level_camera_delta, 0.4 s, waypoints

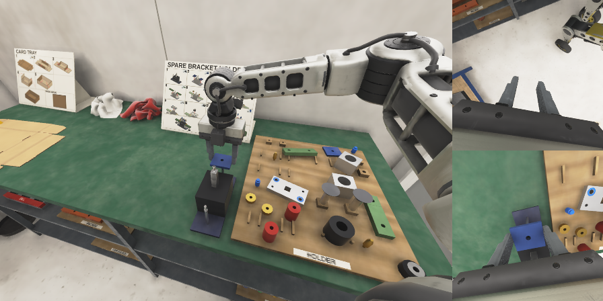R -10 341 373, 0 100 0, 97 0 -26, 58. L -495 278 2, 0 100 0, 69 0 -72, 36. Base. Head -20 40. Camera 1256, 0 65 76, 100 0 0

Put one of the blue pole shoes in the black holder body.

R500506508500500500490 L500500500 B500500500
